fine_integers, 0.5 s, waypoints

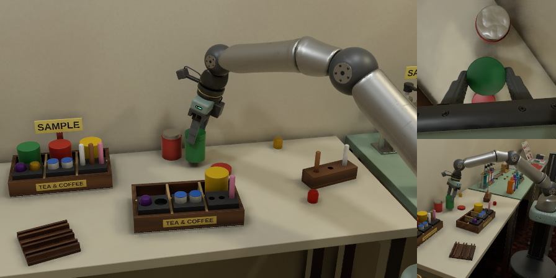R 452 -603 911, 23 -15 -96, -57 -82 0, 56. Camera 745 754 1573, -21 -87 -44, -97 23 2
45234,-60325,91115,28989,-8991,4058,5576

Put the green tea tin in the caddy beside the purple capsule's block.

56549,-45310,96884,28998,-8990,4041,4608
